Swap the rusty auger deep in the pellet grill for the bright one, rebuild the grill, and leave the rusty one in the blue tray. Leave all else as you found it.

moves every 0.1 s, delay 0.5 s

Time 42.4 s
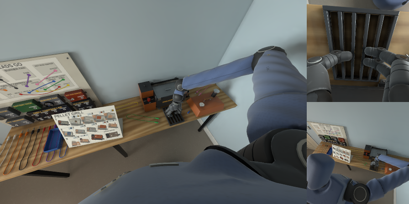C552 R547717384500600501405500470028t500475659i515525660m485525661e632567365 E486552

Rt500499500
R500495499
R500479499
R499460499
R499446501t500501500e511472494
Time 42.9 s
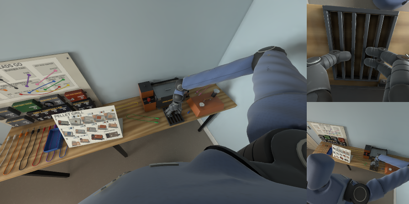C552 R547717384500600501405500470034t500471659i515528660m485528661e632566365 E486552

R499441504t500505500i500495499m500495499e511468494
R497446511500495499500
R496454518499489499500t500504500i500495500m500495500
R495467522499481499500t500503500i500497500m500497500e496480503
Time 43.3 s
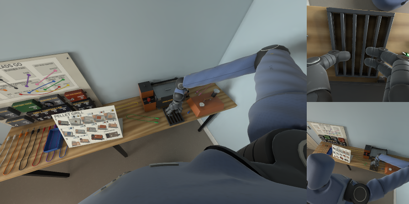C552 R547708384500600501405500470035t500470659i515528660m485528661e635562364 E486552

R494478525500474500500t500500499i500499500e492485505
R494487528500471500500t500505497i500495498m500495498e487490508
R493491532500471500500t500499500i500499500m500499500e485492510
R492493534500471500500t500504499i500496499m500496499e482492512
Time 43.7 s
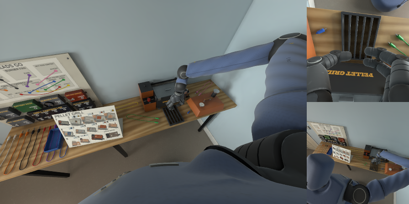C552 R546688388500600501406500465027t500475658i515524660m485524660e638553362 E486552

R492494535501471500500t500499502i500501501m500502501
R492494535501471500500
R492494534501471500500i500502501
R492493534501471500500
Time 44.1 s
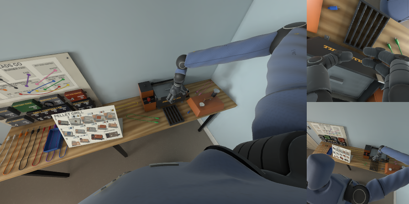C552 R543679402499600500431499428020t500478657i515520659m485520659e633544366 E486552

R492494534501470500500e477492512
R493496530501471500500e475490512
R494498526501472500500e477494511
R495501522501476500500e482500509
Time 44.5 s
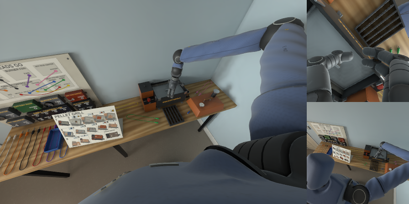C552 R541678416499600500464499407021t500477658i515520660m485521660e627542369 E486552

R496506519501482500500
R496513515501490500500
R497518510
R498512504
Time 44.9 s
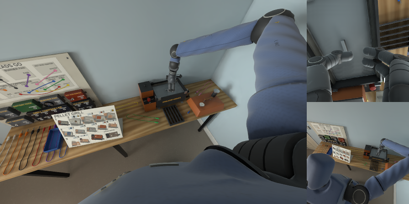C552 R537676432499600499513500401022t500477659i515521660m485522660e615536375 E486552

R499503500
hold
hold
R500508499
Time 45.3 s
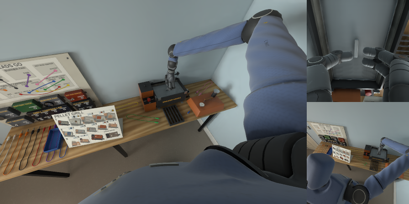C552 R536682439499600499530500405022t500477659i515521660m485522660e609539379 E486552

R500517499500501499500
R500518499
R500513499
R500506498
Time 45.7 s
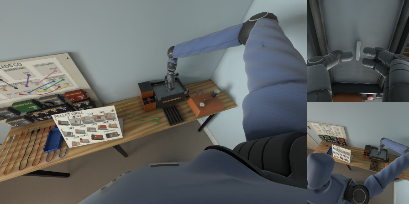C552 R536683440499600500530500405022t500477659i515521660m485522660e608540379 E486552

hold
Rt500506500i500495500m500495500
hold
Ri500495500m500495500
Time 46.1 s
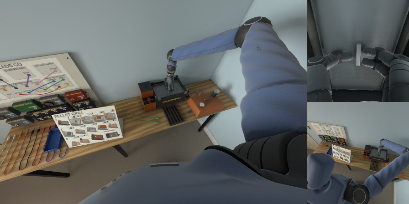C552 R537690440500600500529500404022t500477659i515521660m485522660e607544380 E486552

Rt500503500i500495500m500495500
Rt500502500i500495500m500495500
Rt500503500i500499500m500495500
Rt500505496i500495497m500495497
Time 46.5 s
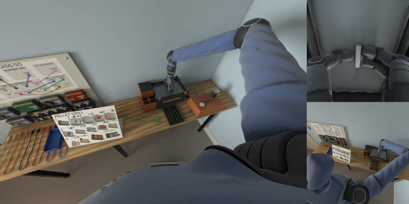C552 R537691440500600500529500404015t500481658i515518660m485519660e606545380 E486552

Rt500512491i500489493m500490493
Rt500518487i500484490m500485490
hold
Rt500518489i500484492m500484492
hold
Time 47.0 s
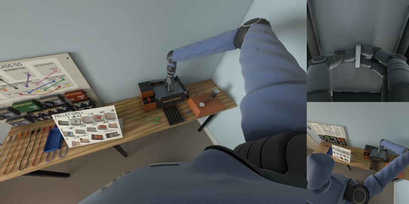C552 R537691440500600500529500404009t500483659i515515660m485515661e607545380 E486552

hold
hold
R499490498
R499480498e501490499
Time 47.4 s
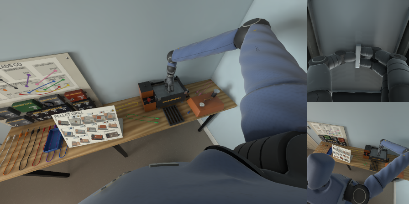C552 R537691439500600500529500404006t500485657i515513659m485513659e606545380 E486552

R499464499e504481497
R500449498e506475495
R500439498e507469493
R499436496
R500436491
R503441482
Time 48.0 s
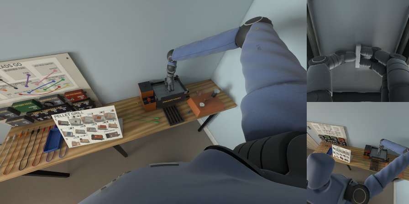C552 R537686439500600500529500404006t500485657i515513659m485513660e608540378 E486552

R506464464e522485485
R509489448e526495484
R510508443e527506485
R510517442e527513486
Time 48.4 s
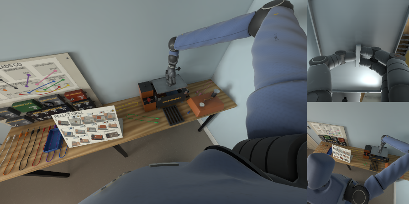C552 R537661438500600500529501404006t500485657i515513659m485513660e614526374 E486552

R509521442e523516488
R509523443e522516488
R508529447500499500500e517518491
R507536453
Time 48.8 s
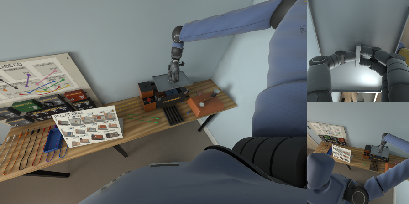C552 R540650422500600501529501404006t500485657i515513659m485513660e626522366 E486552

R505545466499500500500
R503553478e498531506
R501557489e493532509
R500558494e493535508
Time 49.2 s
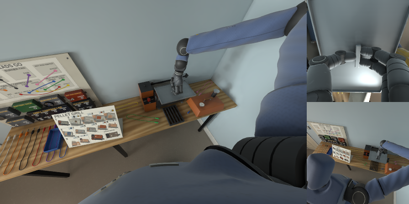C552 R544661397500600501529501404006t500485657i515513659m485513660e635528362 E486552

R499553497e491532508
R499546498
R499534499e499529501
R500525499e505530496
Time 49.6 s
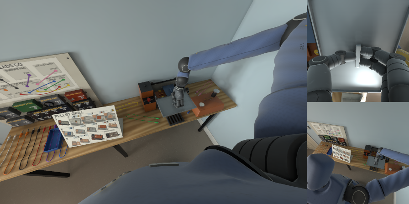C552 R546680385500600500529500404006t500485658i515513659m485513660e635538364 E486552

R500516499e507525494
R499510499e507520494
R499503500e505509496
Re503503498
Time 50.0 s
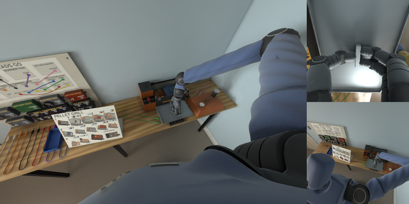C552 R546707383501600500529499404006t500485658i515513659m485513660e629555368 E486552

hold
hold
R499498499t500514492i500488493m500488493
Rt500505498i500495498m500495498
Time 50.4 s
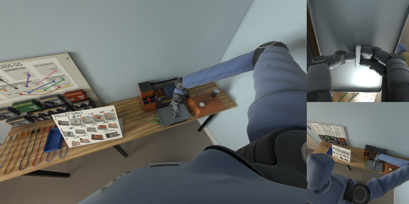C552 R546715383500600500530500404006t500485658i515513659m485513660e631563366 E486552

Rt500499500i500501500m500501500
Rt500498500i500502500m500502500
Rt500497499i500503499m500503499
Rt500496499i500504499m500504499
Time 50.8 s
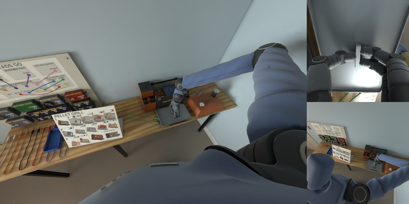C552 R547715384500600500530500404006t500485658i515513659m485513660e631564366 E486552

Rt500494500i500506500m500506500
hold
Rt500497501
hold
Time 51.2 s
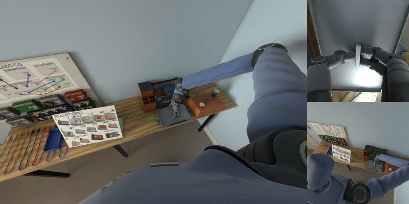C552 R546715384500600500530500404010t500483659i515515660m485515660e631563366 E486552

R500495499i500501500m500501500
R500479499
R500460499e511479494
R500446500e512470493
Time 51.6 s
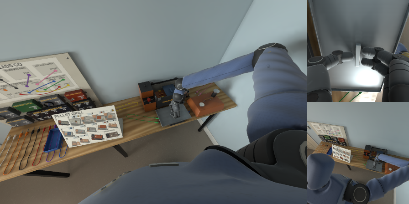C552 R546715384500600500530500404021t500477658i515521660m485521660e631563367 E486552

R499440503500501500500e512468492
R499443511500504500500
R498452519499509499500
R498467523499518499500
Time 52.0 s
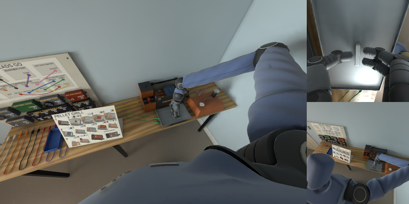C552 R547709384500600500529500404023t500476659i515522660m485522660e634559365 E486552

R497481526499526499500
R498492530499530500500e493498505
R498496534500530500500
R498498536501529499500
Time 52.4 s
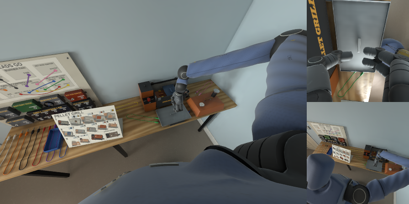C552 R546685388499600501525501403023t500476659i515522660m485522660e638546362 E486552

R497498536501529499500
R498499537500530500500
R498499537501530500500e485504510
R498500537501529500500
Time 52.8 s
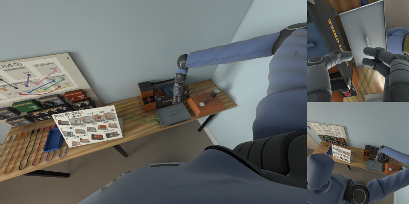C552 R546678400500600499486499401023t500476659i515522660m485522660e635544364 E486552

R497500536501529500500
R498501531501529499500
R498501528501528499500
R498506523501523500500
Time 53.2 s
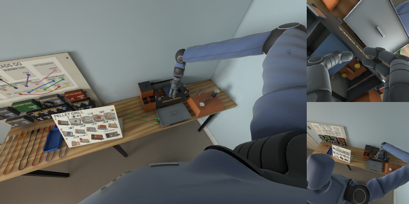C552 R546678417500600499444499417023t500476659i515522660m485522660e629546368 E486552

R498510521501517500500
R499516516501510500500
R499519510e488512507
R499512504e492505504
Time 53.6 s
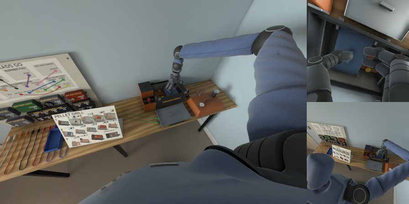C552 R545680433500600499413500450023t500476659i515522660m485522660e622550372 E486552

Re497504502
hold
R500499498
hold
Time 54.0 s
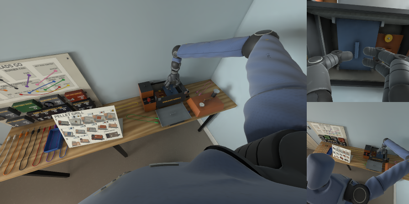C552 R545686441500600499404500471023t500476659i515522660m485522660e617555375 E486552

hold
R499511499
R499522499
R500522499
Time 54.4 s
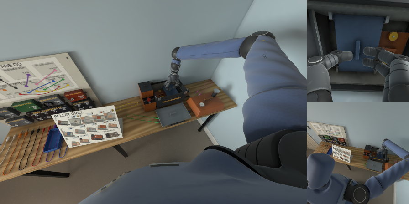C552 R545687442500600500405500470023t500476659i515522660m485522660e617555375 E486552

R499514499500500500500
R500506498
hold
Rt500505501i500496501m500496501
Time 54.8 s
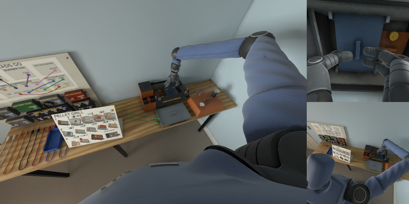C552 R545691442500600500405500470023t500476659i515522660m485522660e616558376 E486552

hold
Ri500496501m500496501
R500502499t500503500i500495500m500495500
Rt500503500i500495500m500495500
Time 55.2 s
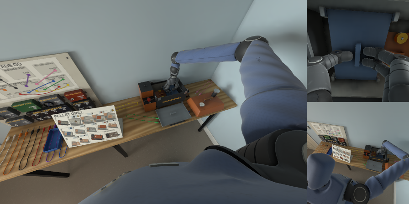C552 R545696442500600500405500470022t500477658i515522660m485522659e615560376 E486552

Rt500498500i500495500
Ri500496501m500496501
Rt500502499i500498499m500498499
Rt500511494i500493496m500493496
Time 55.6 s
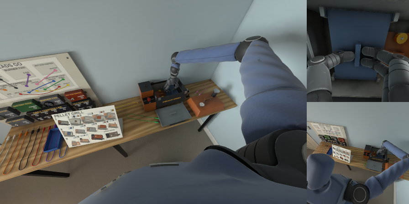C552 R545696443500600500405500470015t500481658i515518660m485518660e615560376 E486552

Rt500519490i500488493m500488493
Rt500519489i500486493m500487493
Rt500518490i500485493m500486493
Rm500485493
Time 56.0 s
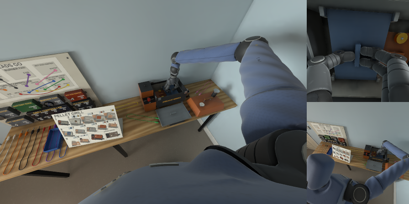C552 R545696443500600500405500470010t500481658i515513660m485513659e615560376 E486552

hold
Rt500518489i500485492
R500496498
R500489498e499494501
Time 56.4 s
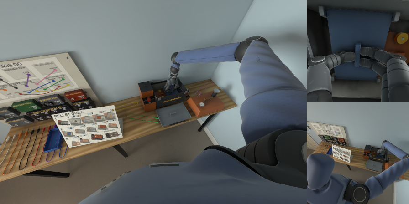C552 R545697443500600500405500470006t500484657i515513659m485513658e615560376 E486552

R500473499e502486500
R499455499e505479499
R498442496e508474497
R497436495
R492440487500499500500
R484450474499498499500e505477496
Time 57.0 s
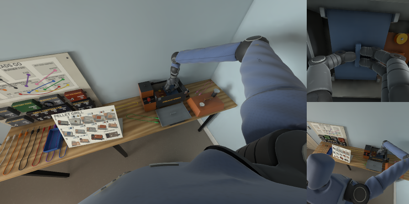C552 R545694442500600500405500470006t500485657i515513659m485513659e616557375 E486552

R477465464499491499500e498474499
R473481457499480499500e494475501
R470495452499475500500e494486502
R468504448499477500500e492498504
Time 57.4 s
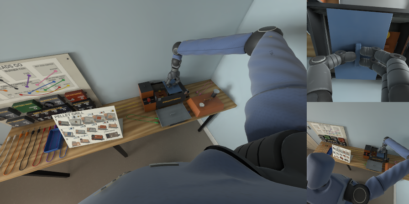C552 R544671441500600500405500470006t500485657i515513659m485513659e621546373 E486552

R466508446499479500500e490503506
R466509446500480500500e486504508
R465510446499480500500e482504510
R463510448499480500500e475505513
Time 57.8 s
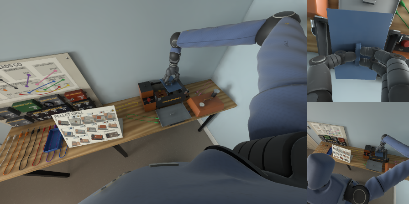C552 R534659425500600500413501452006t500485657i515513659m485513659e620536372 E486552

R462510450499479500500e470508514
R460509451499478500500e466508515
R459511452499478500500e463511515
R457510454500478501500e457508515
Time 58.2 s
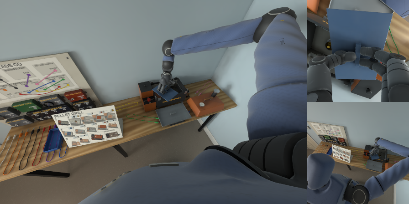C552 R520663402501600501432501426006t500485657i515513659m485513659e613536376 E486552

R456511456500478501500e451510514
R454510458499477500500e446512513
R455513459499476500500e445513511
R454514462500474501500e442513508
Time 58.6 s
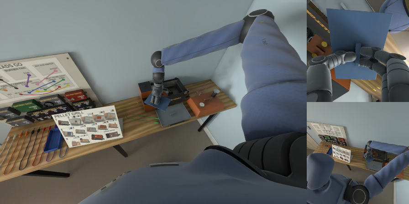C552 R503669381501600500459501409006t500485657i515513659m485513659e597540383 E486552

R458521465500475501500e445520505
R463530469499479500500m500484491e451526503
R469537476500486500500
R476547483
